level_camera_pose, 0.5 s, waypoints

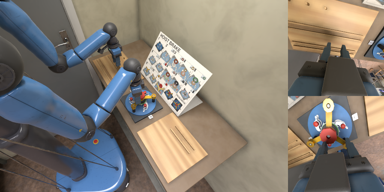R -50 689 504, 3 100 0, 27 -1 -96, 60. L -186 683 781, 0 100 0, 52 -1 -86, 34. Base. Camera 790, -1 80 60, 100 1 0
R487672376503600500527499404060 L454671445500600500552499414034 B500500500

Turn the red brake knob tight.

R500674371497600502527503404060 L454671446500600500553500415034
